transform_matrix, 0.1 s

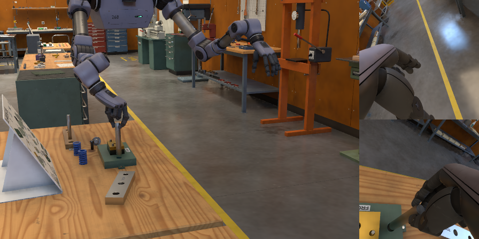R 634 -283 159, 0 2 -100, 66 75 1, 12, tips 15 33 124, 22 60 125, 5 59 125, -12 42 56, -28 39 51. L 592 425 293, 0 0 -100, -100 0 0, 96, tips 15 12 123, 26 -105 124, 5 -106 125, -16 -106 122, -40 -102 103. Base. Camera 2120 -827 571, -85 46 -25, 48 88 -1
right matrix: -0.750 0.662 -0.004 0.634 0.661 0.750 0.022 -0.283 0.017 0.014 -1.000 0.159; gripper: 0.012; thumb: 0.015 0.033 0.124; index: 0.022 0.060 0.125; middle: 0.005 0.059 0.125; ring: -0.012 0.042 0.056; little: -0.028 0.039 0.051
left matrix: 0.000 -1.000 0.000 0.592 -1.000 0.000 0.000 0.425 0.000 0.000 -1.000 0.293; gripper: 0.096; thumb: 0.015 0.012 0.123; index: 0.026 -0.105 0.124; middle: 0.005 -0.106 0.125; ring: -0.016 -0.106 0.122; little: -0.040 -0.102 0.103
base: 0.000 0.000 0.000

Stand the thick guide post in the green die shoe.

right matrix: -0.750 0.662 -0.003 0.636 0.661 0.750 0.021 -0.284 0.016 0.014 -1.000 0.153; gripper: 0.000; thumb: 0.017 0.055 0.116; index: 0.021 0.048 0.121; middle: 0.005 0.049 0.121; little: -0.027 0.040 0.051
left matrix: 0.000 -1.000 0.001 0.593 -1.000 0.000 0.001 0.425 -0.001 -0.001 -1.000 0.293
